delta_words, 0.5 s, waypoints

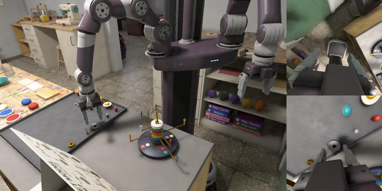R -272 562 743, 0 100 0, 87 0 49, 58. L 409 403 657, 0 100 0, -99 0 -14, 94. Base. Camera 621, -3 51 86, 100 6 0

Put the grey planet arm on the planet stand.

R left 1 down 39 near 1 cw 1 L right 0 tipaway 0 B500500500
